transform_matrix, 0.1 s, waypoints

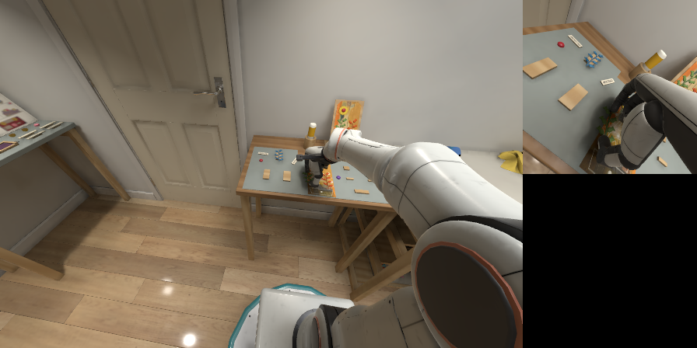R 581 26 9, 1 -1 -100, 99 13 1, 36, tips 22 26 162, 22 105 164, 9 62 106, -14 57 94, -30 55 85. Base. Camera 23 166 536, 72 9 -69, 12 -99 0
matrix: -0.134 0.991 0.007 0.581 0.991 0.135 -0.009 0.026 -0.010 0.006 -1.000 0.009; gripper: 0.036; thumb: 0.022 0.026 0.162; index: 0.022 0.105 0.164; middle: 0.009 0.062 0.106; ring: -0.014 0.057 0.094; little: -0.030 0.055 0.085
base: 0.000 0.000 0.000

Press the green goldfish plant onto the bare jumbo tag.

matrix: -0.136 0.991 0.011 0.581 0.991 0.136 -0.009 0.026 -0.011 0.009 -1.000 0.008; gripper: 0.037; thumb: 0.021 0.027 0.162; index: 0.022 0.106 0.164; middle: 0.009 0.061 0.106; little: -0.030 0.055 0.084
